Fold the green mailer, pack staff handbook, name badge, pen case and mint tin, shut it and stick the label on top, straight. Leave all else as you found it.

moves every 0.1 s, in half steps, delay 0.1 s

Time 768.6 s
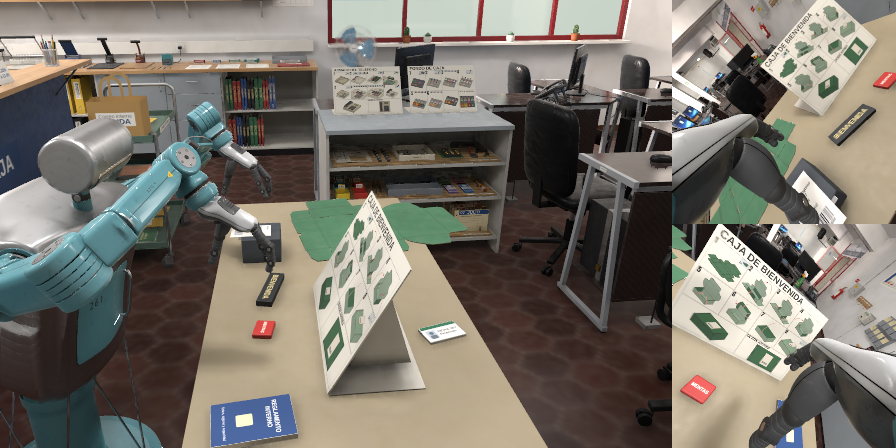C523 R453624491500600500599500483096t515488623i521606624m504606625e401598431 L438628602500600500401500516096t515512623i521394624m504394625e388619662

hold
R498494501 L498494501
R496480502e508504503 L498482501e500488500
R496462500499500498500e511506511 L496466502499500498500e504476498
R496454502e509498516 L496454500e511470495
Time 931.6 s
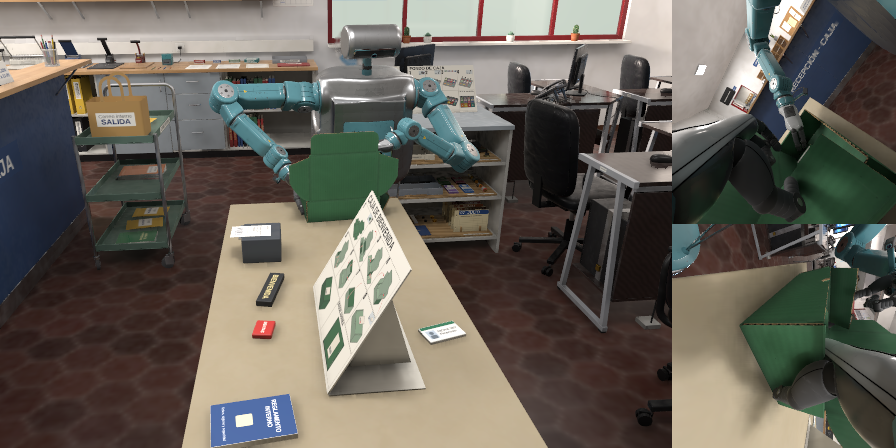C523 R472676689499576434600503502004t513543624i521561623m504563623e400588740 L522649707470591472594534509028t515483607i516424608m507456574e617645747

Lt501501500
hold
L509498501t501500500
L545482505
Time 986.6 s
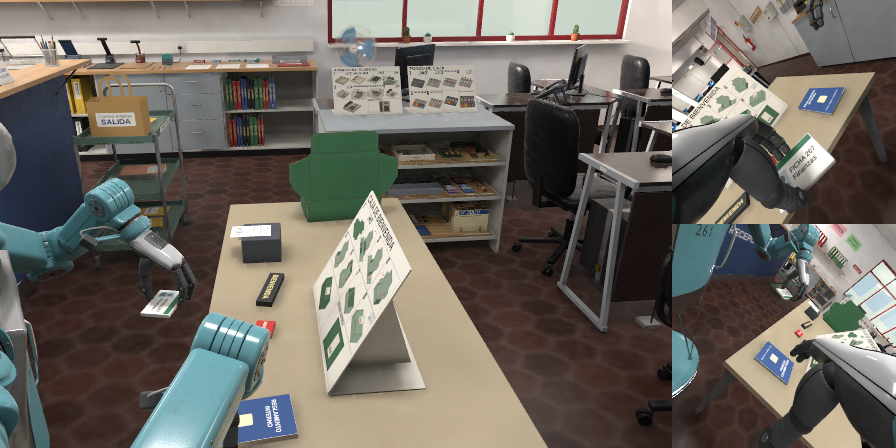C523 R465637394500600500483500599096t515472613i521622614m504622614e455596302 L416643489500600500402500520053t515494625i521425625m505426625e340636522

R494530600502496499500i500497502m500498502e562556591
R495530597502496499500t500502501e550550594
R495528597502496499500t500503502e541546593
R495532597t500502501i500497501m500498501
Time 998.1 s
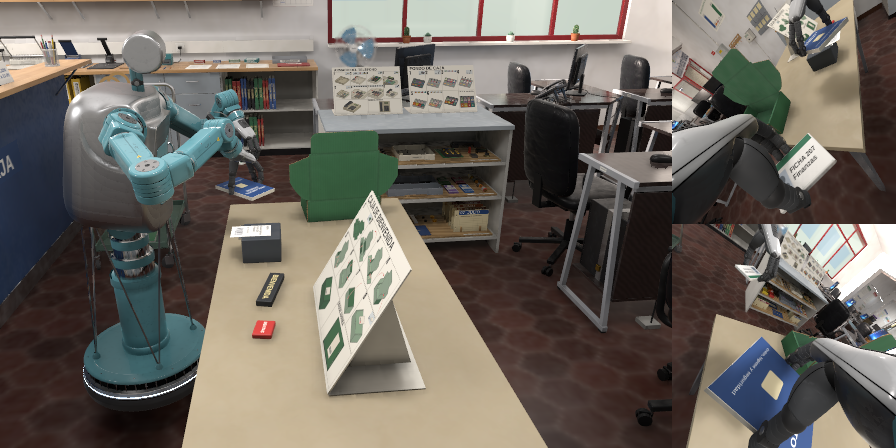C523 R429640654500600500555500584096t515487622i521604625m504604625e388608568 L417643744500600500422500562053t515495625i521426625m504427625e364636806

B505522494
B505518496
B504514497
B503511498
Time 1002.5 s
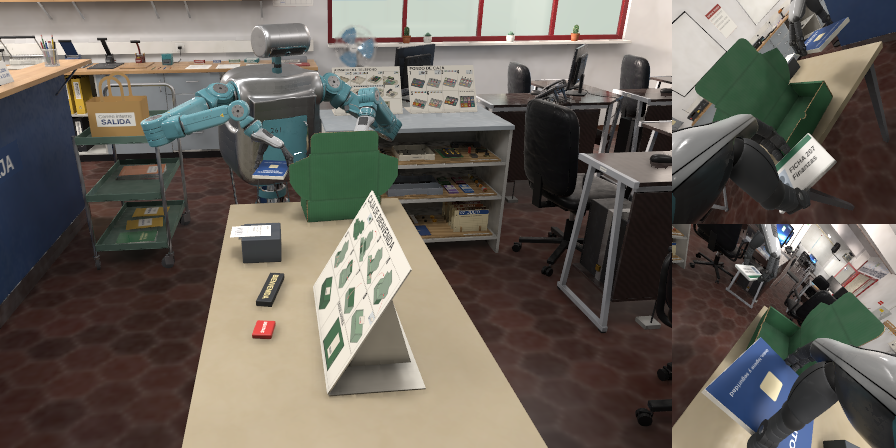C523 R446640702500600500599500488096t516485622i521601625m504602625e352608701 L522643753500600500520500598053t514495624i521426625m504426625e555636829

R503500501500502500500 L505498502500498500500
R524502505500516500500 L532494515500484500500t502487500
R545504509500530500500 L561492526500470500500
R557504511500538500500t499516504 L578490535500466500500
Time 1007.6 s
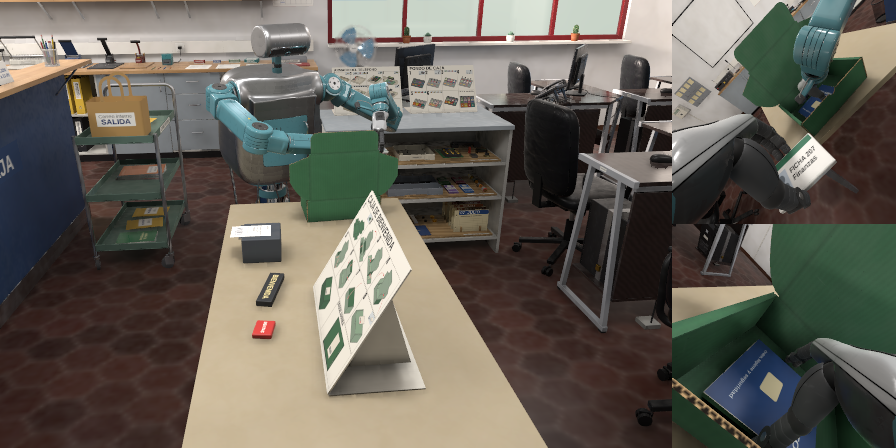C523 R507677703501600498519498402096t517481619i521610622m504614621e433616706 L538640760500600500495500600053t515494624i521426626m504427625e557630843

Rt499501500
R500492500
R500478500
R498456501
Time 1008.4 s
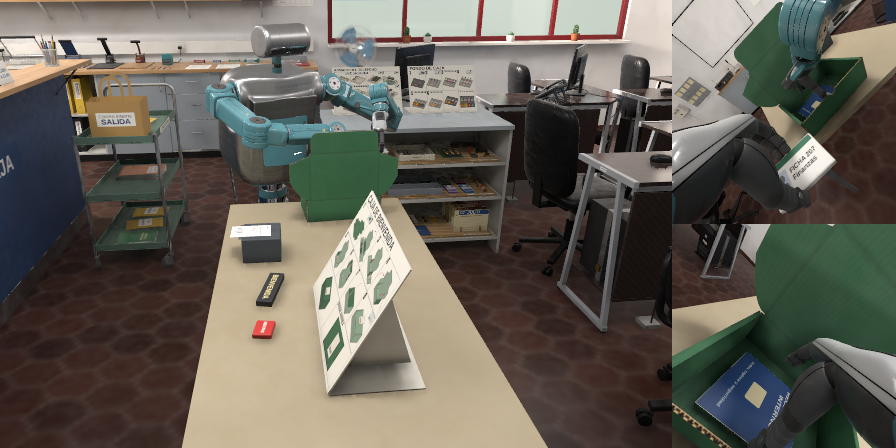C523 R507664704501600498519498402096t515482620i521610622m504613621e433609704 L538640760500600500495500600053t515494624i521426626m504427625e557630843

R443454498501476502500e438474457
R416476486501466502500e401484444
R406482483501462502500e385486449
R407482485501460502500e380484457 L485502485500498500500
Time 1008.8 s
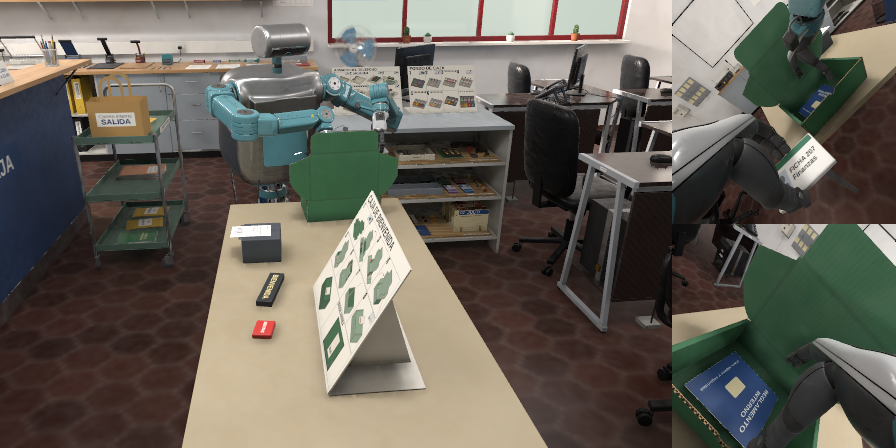C523 R497652704501600498533498405096t515482620i521610622m504613621e422603696 L538640760500600500495500600053t515494624i521426626m504427625e557630843

R408484487503460501500e374484468 L459508454500496500500
R408486482503460501500e368484480 L436510429502494499500
R408482482503460501500 L428508422501494497500
R407482485501460502500 L429508424499494498500
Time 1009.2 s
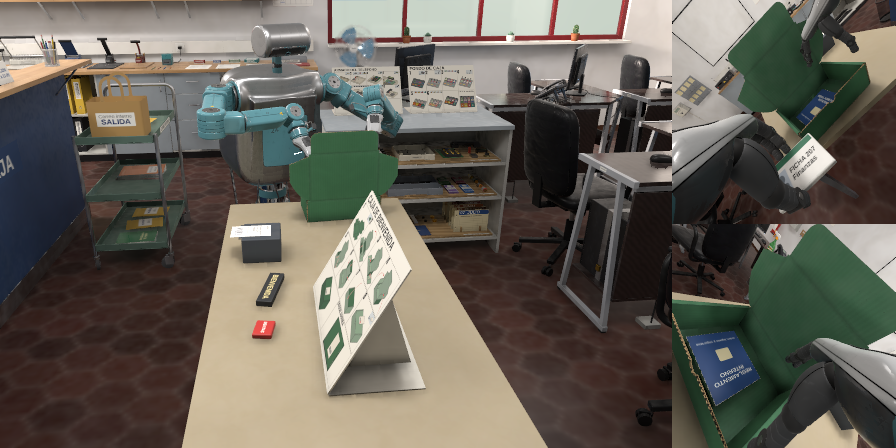C523 R477648701501600499558498419096t515482620i521610622m504613621e396599689 L531642752500600500492500600053t515494624i521426626m504427625e556634830

R409482484501462502500 L431508425498494501500
R409482484503462501500 L429510424498494501500
R409482484503462501500 L429510424500494500500
R406482483501466502500 L429510424500494500500
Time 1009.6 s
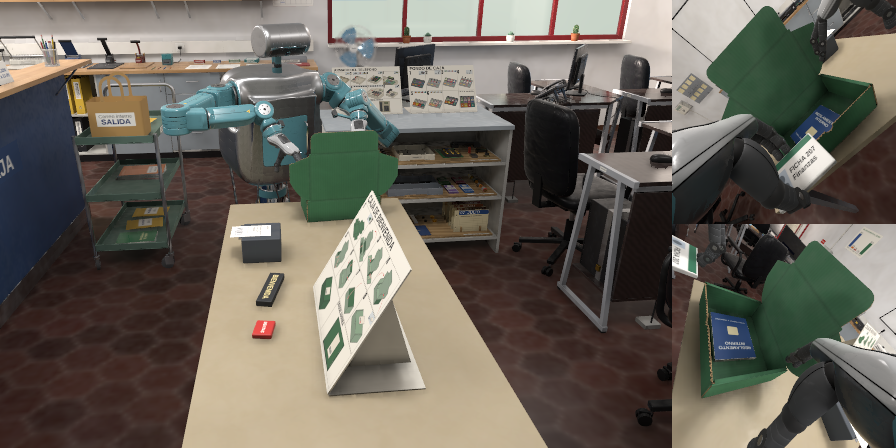C523 R458645698501600499579499438096t515482620i521610622m504613621e367597693 L516644736500600500488500599053t515494624i521426626m504427625e549638807

R402480485501474502500 L431508425500494500500t502487500
R421484488500486500500 L433512424498494501500
R460492493500494500500 L438516420e455488434
L452530418497498499500e478468448
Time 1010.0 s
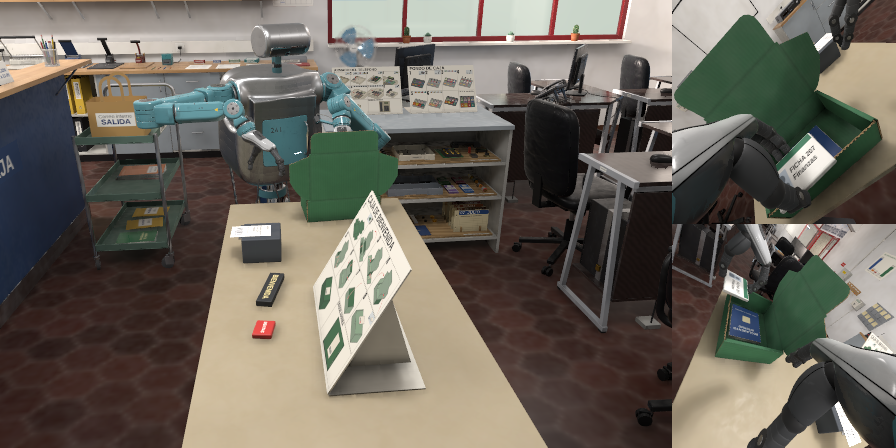C523 R439641695501600499589499454096t515482620i521610622m504613621e344594705 L501646720500600501483499599053t516494624i521426626m504427625e537638789

L478546418e492468464
L495542437e492484482
L502524469499500503500
hold
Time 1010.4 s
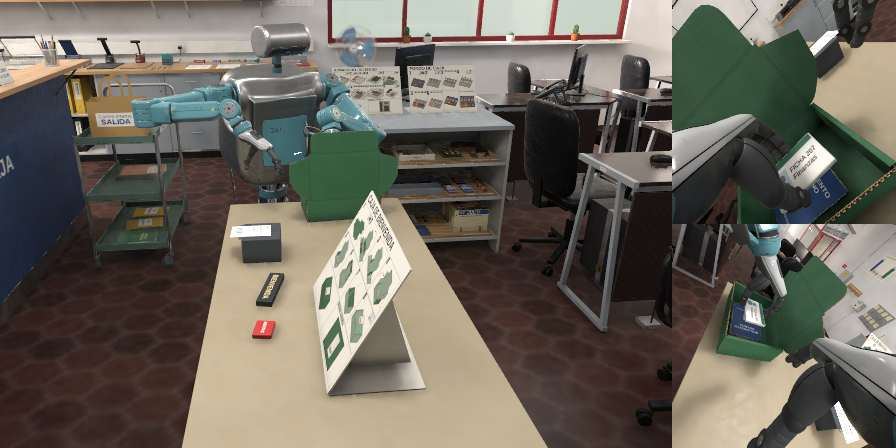C523 R438641694500600500589500455096t515482620i521610622m504613621e343594706 L495653704501600501482500598053t516494624i521425626m504427625e533633780

Lt500488499
hold
L502506499
L503532492498500501500
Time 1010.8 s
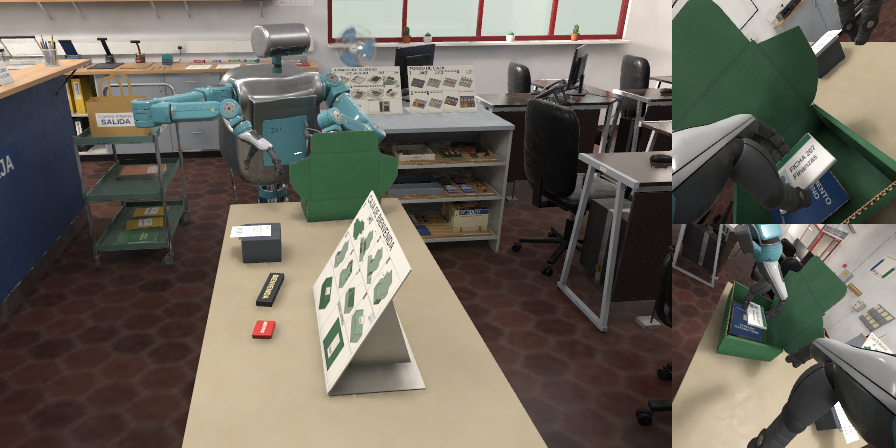C523 R438641694500600500589500455096t515482620i521610622m504613621e343594706 L495654703500600500482500598053t516494624i521426626m504427625e533633780

L505560487497500499500
L504572490497498499500
L502570495
L501558497t499487500
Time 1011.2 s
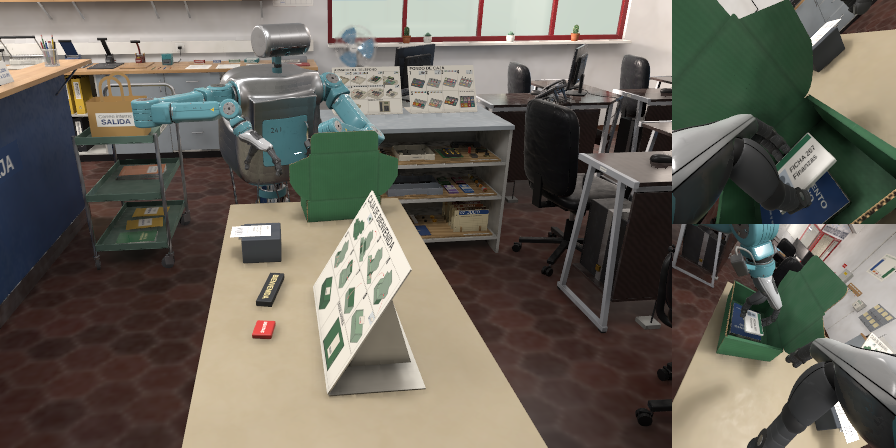C523 R438641694500600500589500455096t515482620i521610622m504613621e343594706 L496664701500600499482501598053t516494624i521426626m504427625e532637783

L502544499497500499500
L501526502
hold
hold
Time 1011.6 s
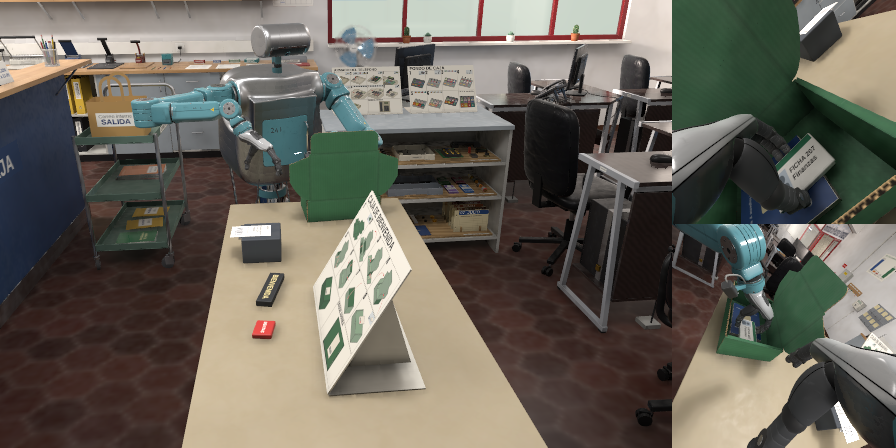C523 R438641694500600500589500455096t515482620i521611622m504613621e343594706 L496674701501600498481502598053t515494624i521426626m504427625e531641786

hold
Ri500503498 Lt500494500i500503499m500502499
Lt501500500i500501500m500501500
Lt500501500i500499500m500499500
Lt500502500i500498500m500498500
Lt500502500i500498500m500498500
Lt500503500i500497500m500497500
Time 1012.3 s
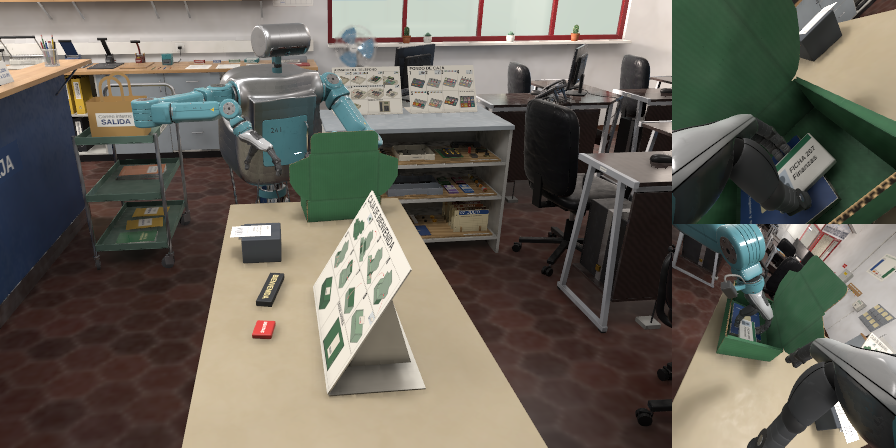C523 R438641694500600500589500455096t515482620i521610623m504613621e343594706 L496674701501600498481502598057t515496624i521423625m504424625e531641786

Lt500508500i500488500m500488500
Lt500513499i500482500m500482500
Lt501514498i500483500m500482500
Lt500506500
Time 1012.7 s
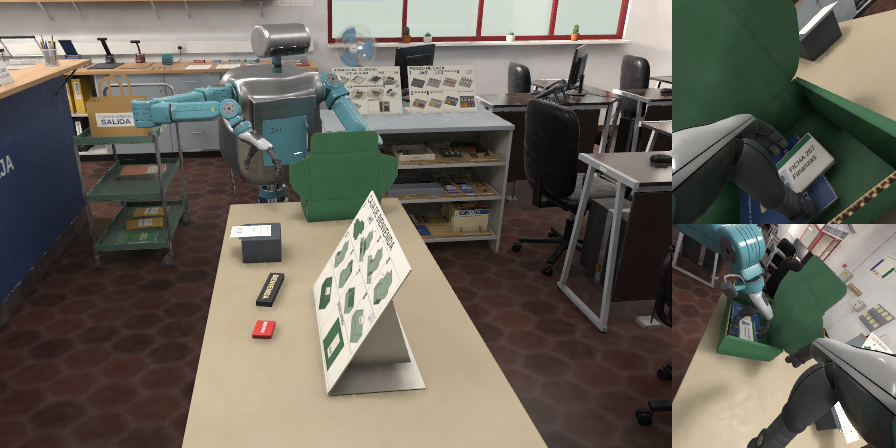C523 R438641694500600500589500455096t515482620i521610623m504613621e343594706 L496674701501600498481502598082t515507624i521409626m504410625e531641786

Lt500499501
Lt500495502
L500492500t500494501
L500478500
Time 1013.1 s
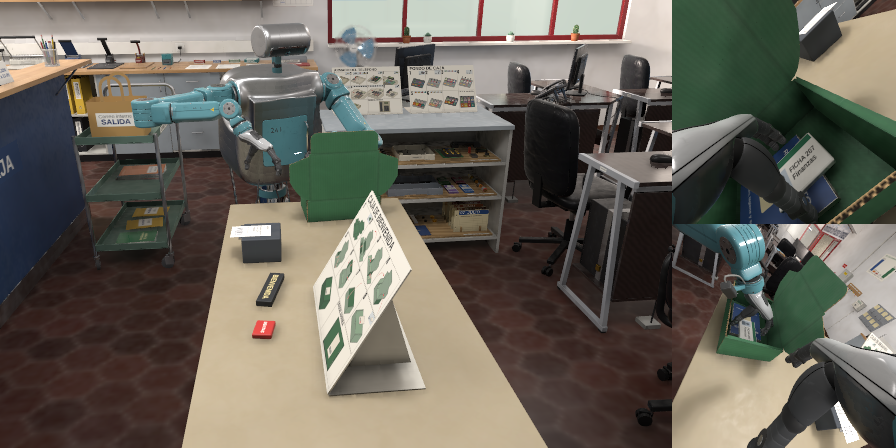C523 R438641694500600500589500455096t515482620i521610623m504613621e343594706 L496674701501600498481502598091t515508624i521402626m504403625e531641786

L500458500t500497500
L499440503e512474482
L497426508t500499500e514468481
L497424514
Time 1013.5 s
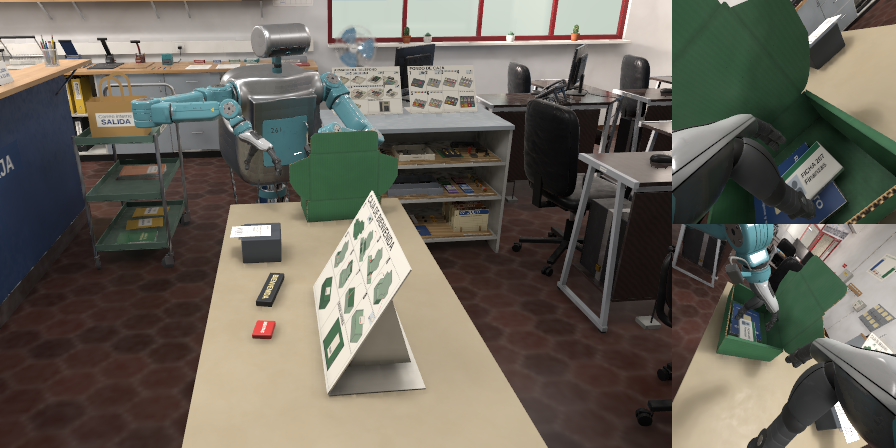C523 R438641694500600500589500455096t515482620i521610623m504613621e343594706 L496664701501600498481503598087t515504625i521402626m504403625e532638784

L507434532501502502500
L526454561503506501500
L542468584502508499500
L548474593502510499500
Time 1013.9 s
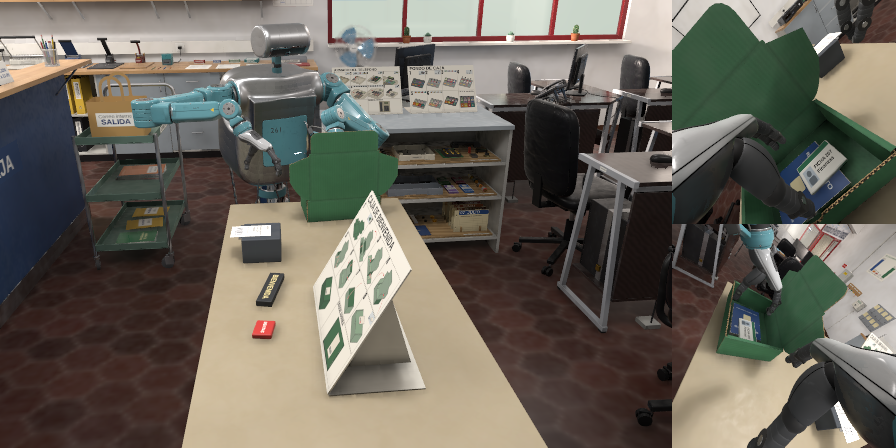C523 R438641694500600500589500455096t515482620i521610623m504613621e343594706 L499652710500600498484502599086t515504625i521402626m504403625e537634785

L546476594503510501500
L546476594504510500500
L546476594504510500500e553482580
L546474594504508500500
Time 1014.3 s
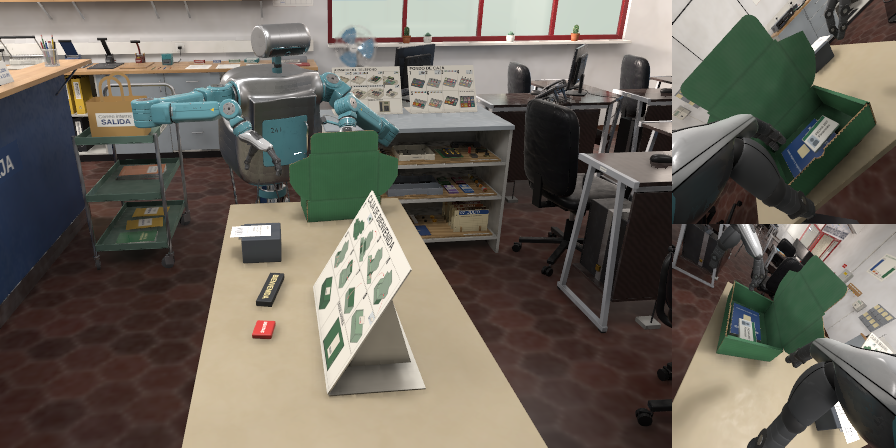C523 R438641694500600500589500455096t515482620i521610623m504613621e343594706 L509646730500600498491502600086t515504625i521402626m504403625e548634800

L535480572503506501500
L517490536
hold
L502502499
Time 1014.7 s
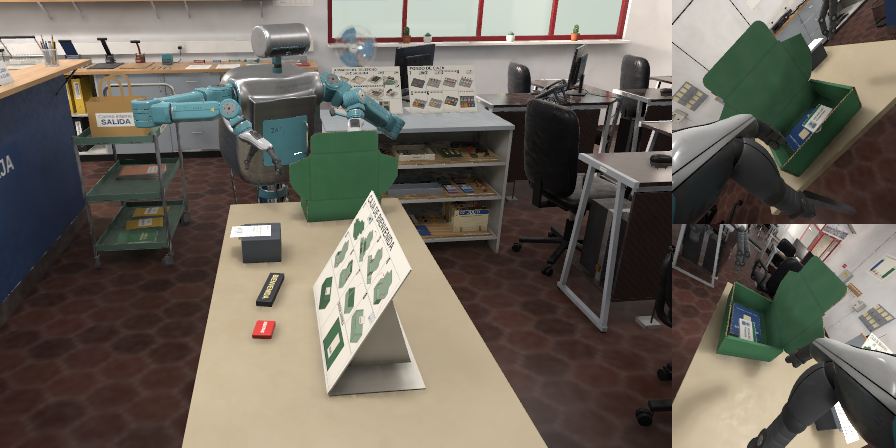C523 R438641695500600500589500455096t515482620i521610623m504613621e343594706 L514643742500600499495501600086t515504625i521402626m504403625e556630814

hold
hold
L500500500 B499496502
B498489506
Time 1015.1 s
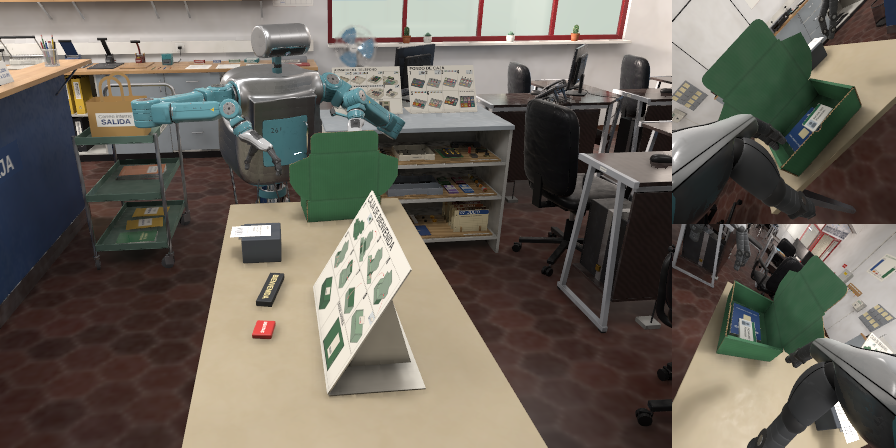C523 R438641694500600500589500455096t515482620i521610623m504613621e343594706 L515643742500600500494500600086t515504625i521402626m504403625e556630814

B497482510
B496474514
B494467519
B493461523
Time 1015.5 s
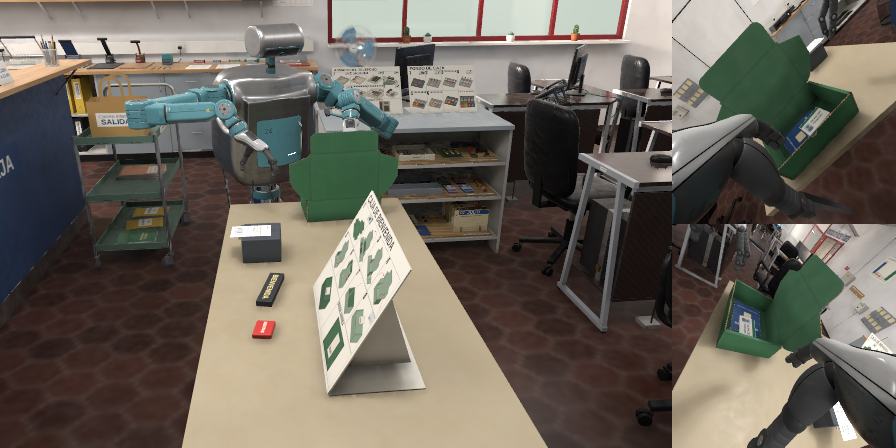C523 R434640691500600500591500458096t515482620i521610623m504613621e339594701 L509643741500600500491500600086t515504625i521402626m504403625e549630814

B492455525
B492449528
B491444531
B491440534
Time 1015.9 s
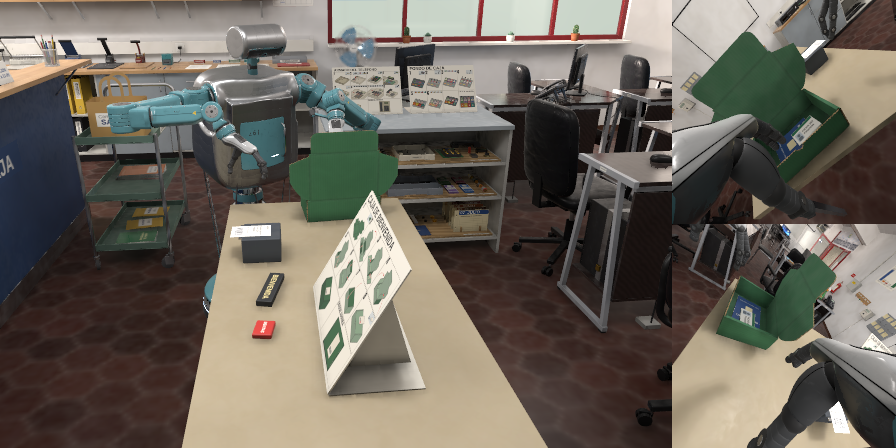C523 R425641683500600500594500466096t515482620i521610622m504613621e331594686 L496643739500600500483500599086t515504625i521402626m504403625e531630816

B490437536
B490434538
B490431539
B489430540
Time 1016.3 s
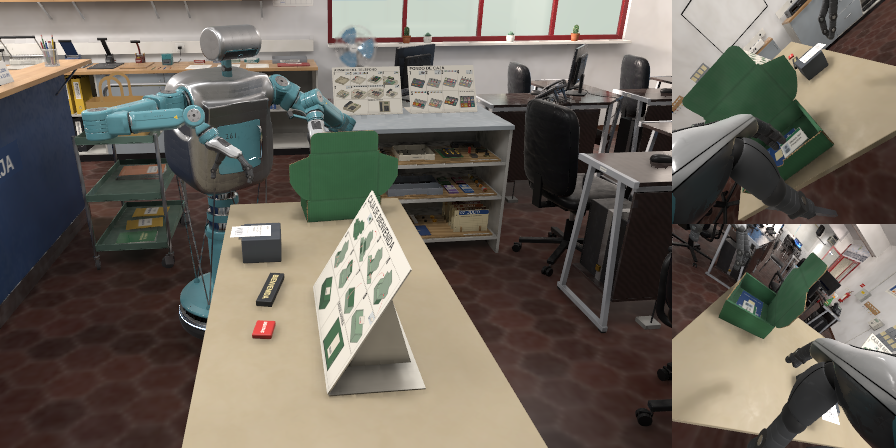C523 R414640672500600500597500476096t515482620i521610622m504613621e320594664 L478643735500600500472500596086t515504625i521402626m504403625e506630815

B489429540
B489430539
B490431539
B490433538
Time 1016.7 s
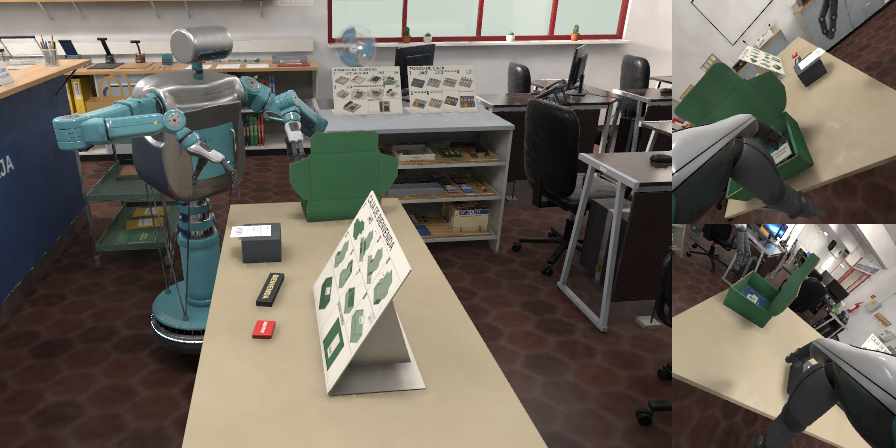C523 R403641657500600500599500488096t515482620i521610622m504613621e311594639 L459643728500600500461500592086t515504625i521402626m504403625e477630810

B490435536
B490439534
B491443532
B492448530
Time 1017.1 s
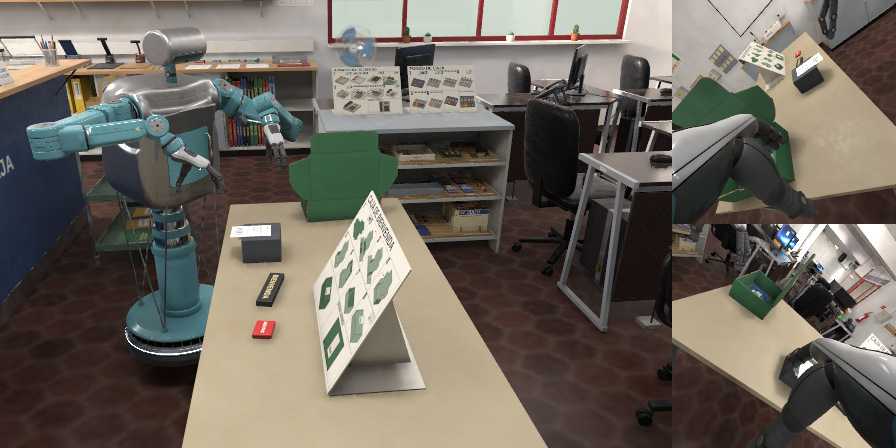C523 R396641643500600500600500499096t515482620i521610622m504613621e306594614 L443643719500600500451500587086t515504625i521402626m504403625e451630803

B493454527
B493460523
B494466519
B495473515
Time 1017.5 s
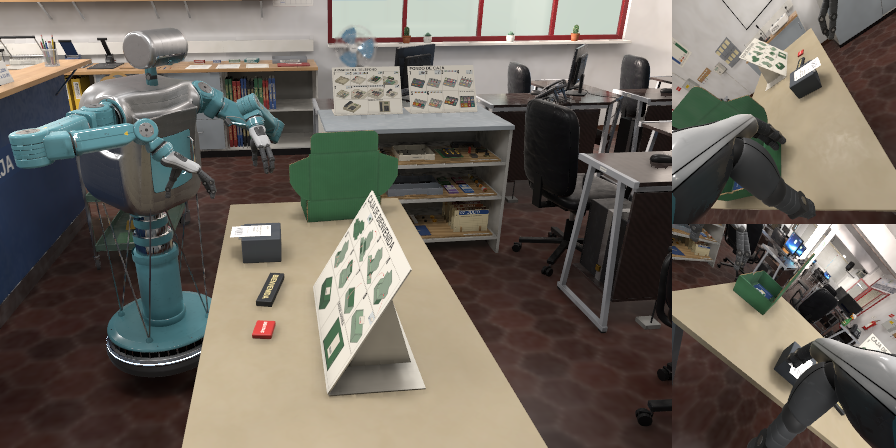C523 R391641633500600500600500507096t515482620i521610622m504613621e304594596 L433643713500600500444500583086t515504625i521402626m504403625e433630796

B496480511
B498487507
B499494504
B501496502
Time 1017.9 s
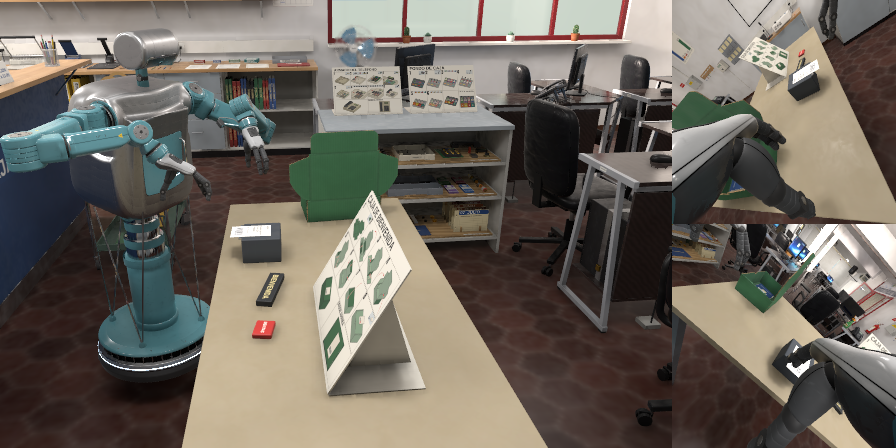C523 R390641628500600500599500510096t515482620i521610622m504613621e303594588 L429643709500600500442500581086t515504625i521402626m504403625e425630793

B505491503
B509482506
B512473509
B515466512
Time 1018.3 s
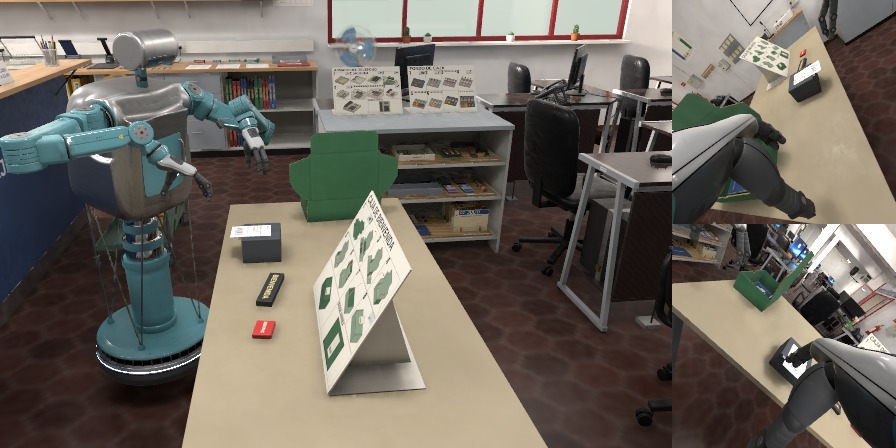C523 R391641624500600500599500511096t515482620i521610622m504613621e305594583 L429643705500600500441500580086t515504625i521402626m504403625e425630789

B519460514
B522454516
B524449517
B526445519
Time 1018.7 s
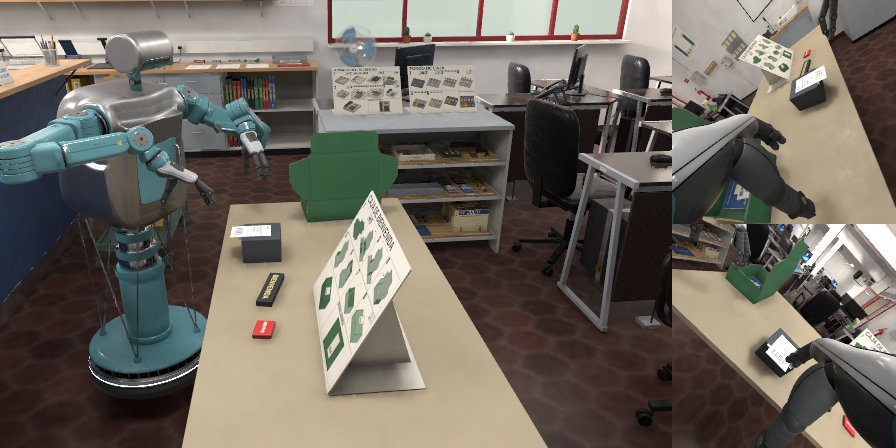C523 R396641607500600500599500516096t515482620i521610622m504613621e311594564 L431643690500600500437500578086t515504625i521402626m504403625e422630775

B528441520
B530439521
B530438522
B530437522
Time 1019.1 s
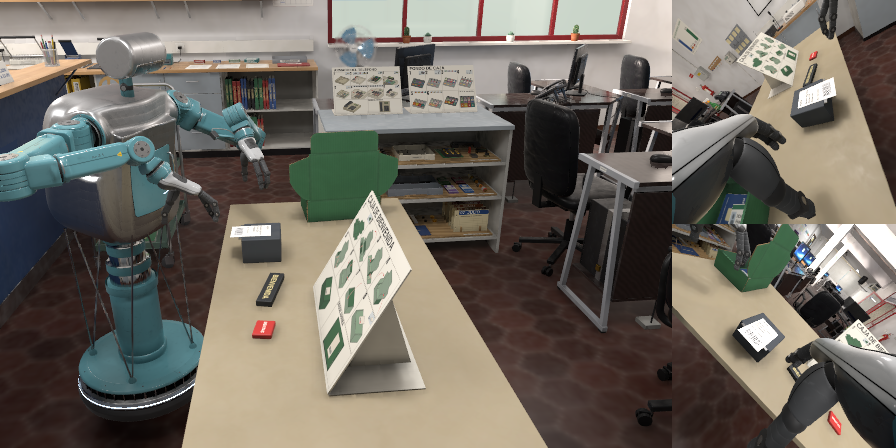C523 R404641583500600500598500522096t515482620i521610622m504613621e322594536 L434643668500600500432500574086t515504625i521402626m504403625e420630753

B530438522
B530439521
B529442521
B527445519
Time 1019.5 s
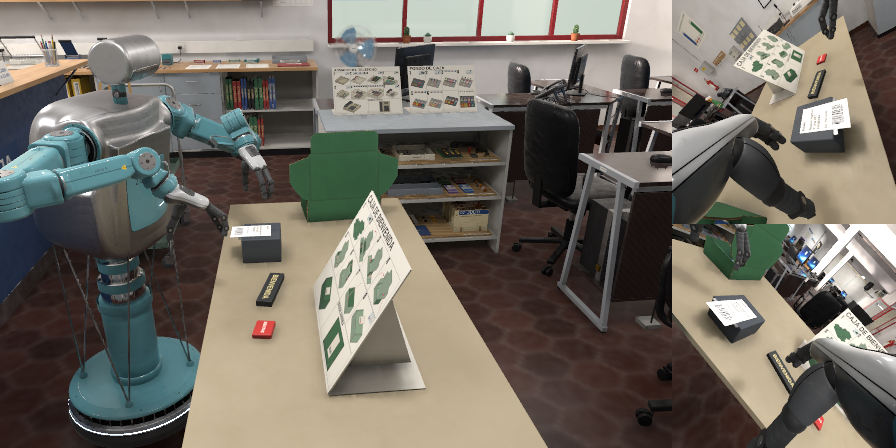C523 R415641559500600500596500528096t515482620i521611622m504613621e336594506 L438643646500600500428500569086t515504625i521402626m504403625e419630730

B524449518
B521454516
B519460514
B516467511
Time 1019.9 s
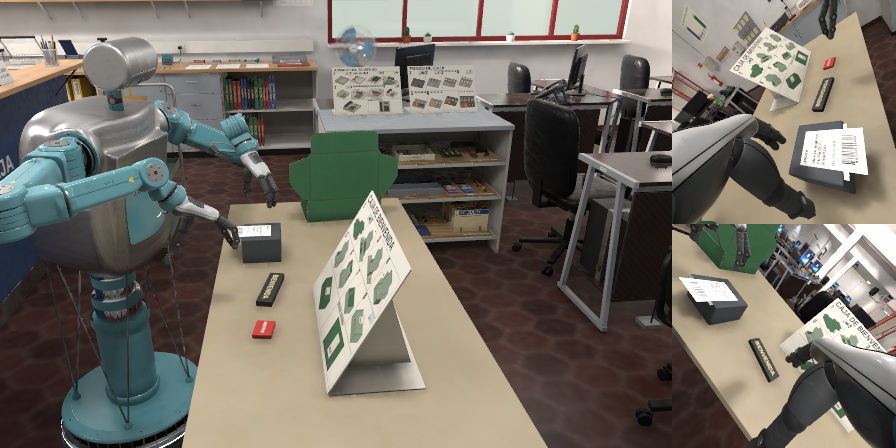C523 R424641540500600500594500533096t515482620i521611622m504613621e349594482 L443643628500600500424500565086t515504625i521402626m504403625e420630710

B512474509
B509481507
B505489504
hold
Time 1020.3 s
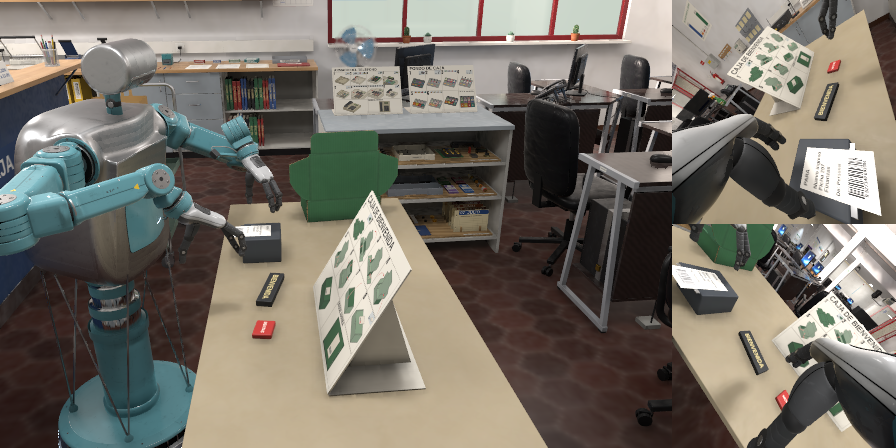C523 R429641532500600500593500536096t515482620i521611622m504613621e356594470 L446643620500600500423500563086t515504625i521402626m504403625e420630700

hold
hold
hold
hold
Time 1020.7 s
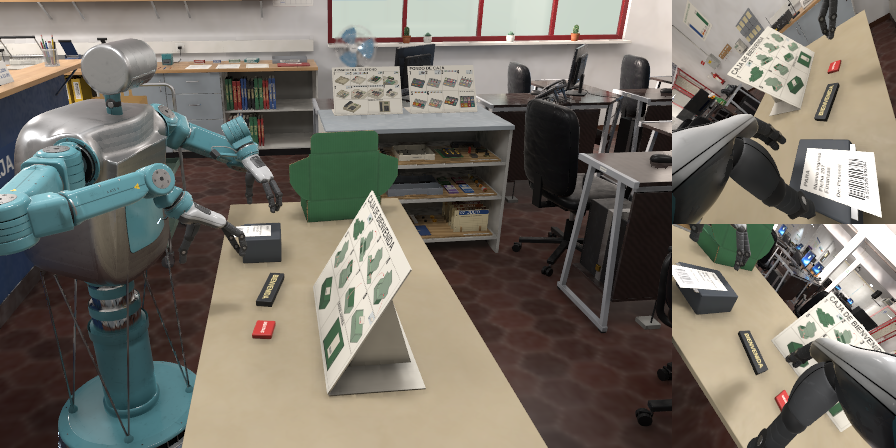C523 R429641532500600500593500536096t515482620i521611622m504613621e357594469 L446643620500600500422500563086t515504625i521402626m504403625e420630699

hold
R533510482500512500500i500499500
R567522463500524500500t500506503i500489503m500494503
R581530455499528498500t500511505i500484503m500489504
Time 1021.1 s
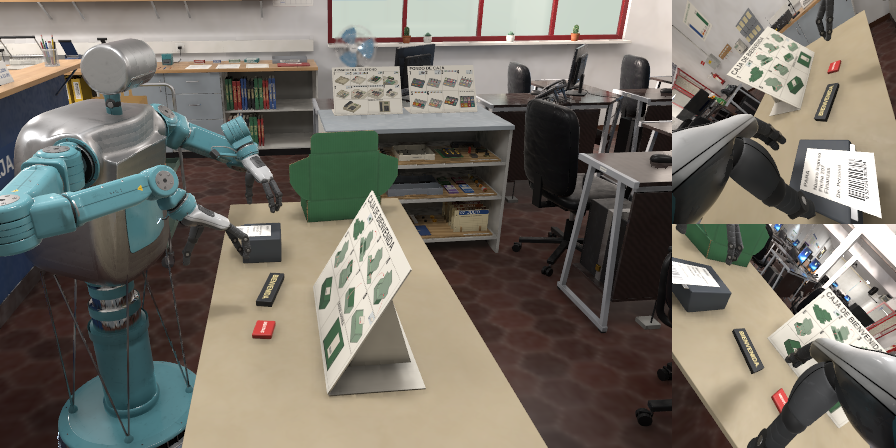C523 R434642529500600500595500530096t515482620i521608623m504613622e358595469 L446643620500600500422500563086t515504625i521402626m504403625e420630699

R581528455501528497500i500487501m500489503
R578528454501530497500t500509502i500492499m500490501
R577534457499530498500t500508500i500498499m500489500
R563552465499524498500t500510500i500496500m500488500
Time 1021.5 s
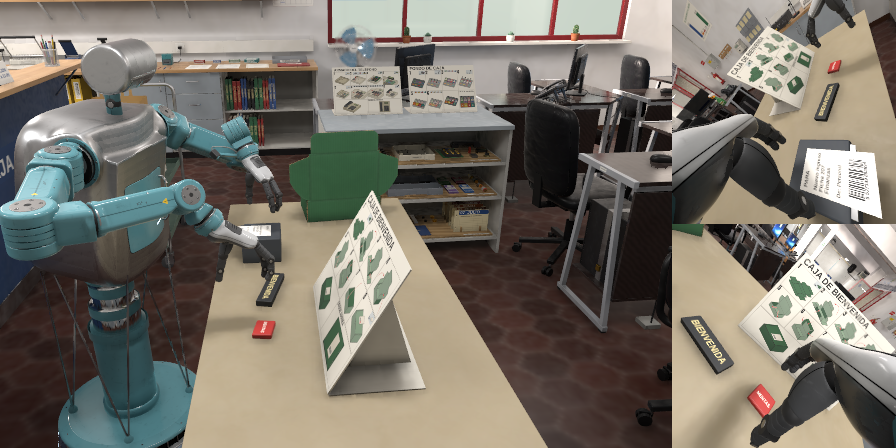C523 R450648519501600500600499510086t516494625i521591625m504599625e366597471 L446643620500600500422500563086t515504625i521402626m504403625e420630699

R544562475498518496500t500504500i500499500m500499500e529518512
R522546486498512496500t500505501i500493500m500499500
Rt500502500i500498500m500497500
Rt500504500
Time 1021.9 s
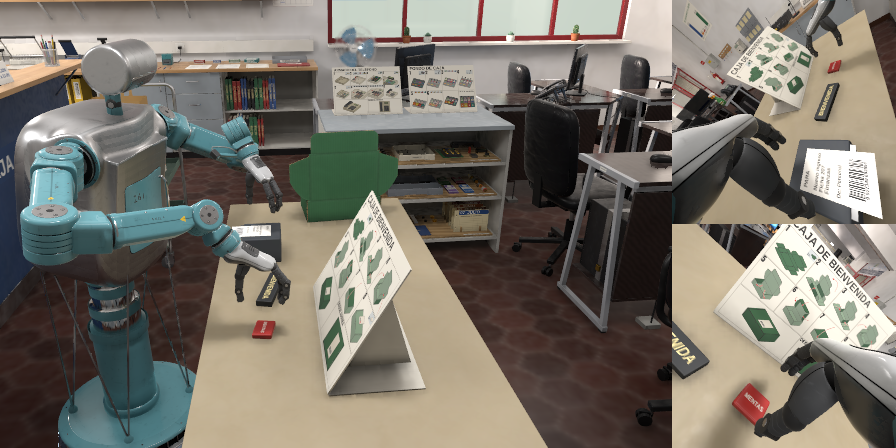C523 R458658515502600500600498498073t516502625i521587625m504593625e373601474 L446643620500600500422500563086t515504625i521402626m504403625e421630699

Rm500496500
Rt499500500i501500500m500499500
R500518500500502500500t499500500m500498500
R500550500500504500500t500501500i500499500m500499500
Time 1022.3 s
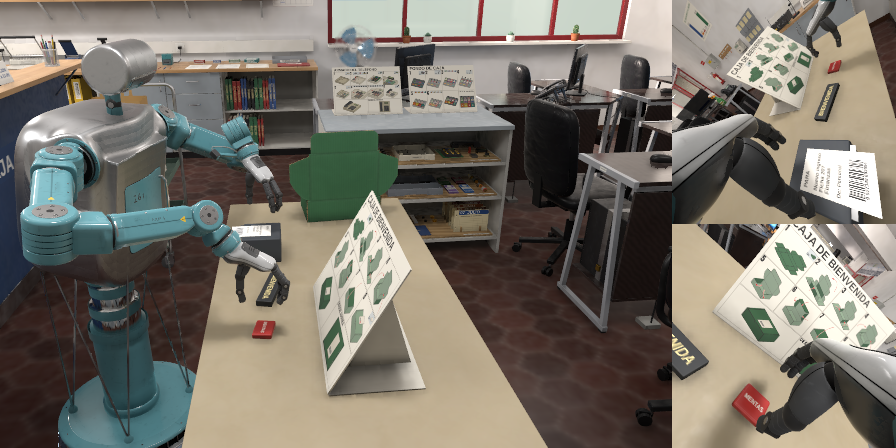C523 R458658515502600499600498498069t515504625i521587625m504589625e373601474 L446643620500600500422500563086t515504625i521402626m504403625e421630699

R501572502500506500500t500505500i500497500m500498500
R499576503500506500500t500510500i500494500m500497500
R498566501t500499500i500501500m500500501
R500552500t500498500m500501500
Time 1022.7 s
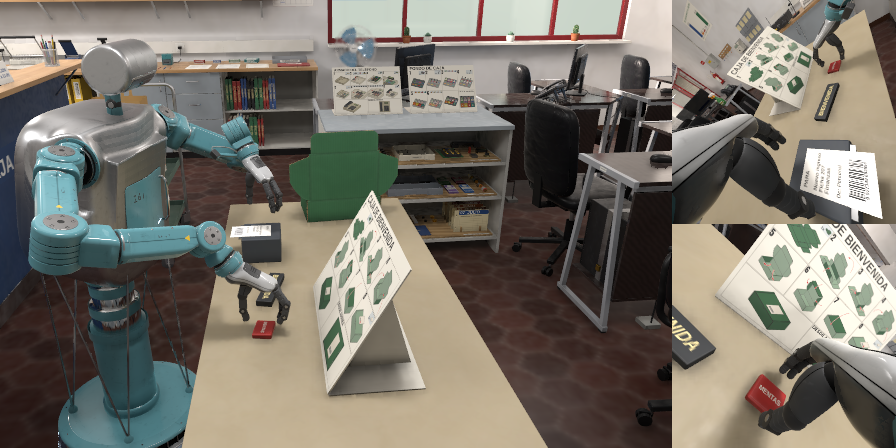C523 R458672515502600500600498494059t515510625i521583625m504586625e374606475 L446643620500600500422500563086t515504625i521402626m504403625e421630699

R500532500m500501500
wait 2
R499506498
hold
Rt501502500i500498500m500497500 Lt500498500i500502500m500503500
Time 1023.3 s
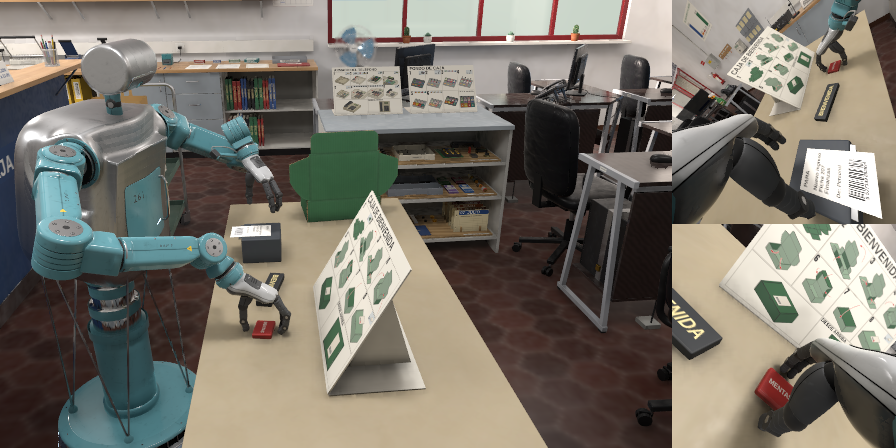C523 R458677515502600500600498494065t515507625i521587625m504587625e375609476 L446643620500600500422500563086t515504625i521402626m504403625e421630699

Rt500504500i500495500m500495500 Lt500492500i500507500m500508500
Rm500495500 Lt500489500i500511500m500512500
Rt500504500i500495500m500495500 Lt500499500i500499500m500501500
Ri500495500m500495500 Lt500496500i500502500m500501500
